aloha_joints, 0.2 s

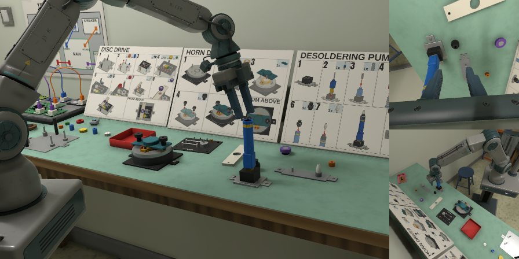R joints 32 38 -30 86 3 51 63, 385 -507 167, -12 -27 -95, 87 -49 3, 41. Torso joints 533. Base. Camera -769 -611 518, 93 19 -32, 18 -98 -8
[0.562, 0.656, -0.516, 1.498, 0.057, 0.894, 1.100, 0.37, 0.533, 0.000, 0.000, 0.000]

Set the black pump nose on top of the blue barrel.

[0.562, 0.654, -0.513, 1.501, 0.057, 0.889, 1.092, 0.37, 0.533, 0.000, 0.000, 0.000]
